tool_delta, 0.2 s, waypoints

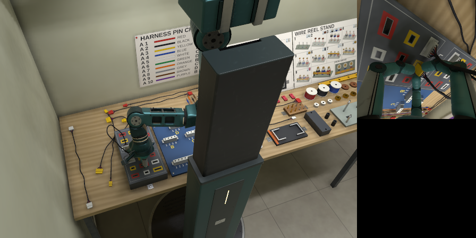R -137 1088 755, -8 96 25, -33 -26 91, 19, tips 0 -12 136, 17 10 140, -17 10 140. Base. Camera 1924, 1 75 67, 100 -2 0

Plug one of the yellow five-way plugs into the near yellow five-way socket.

R499499501479500500485t500500500i472484472m528484471 B500500500
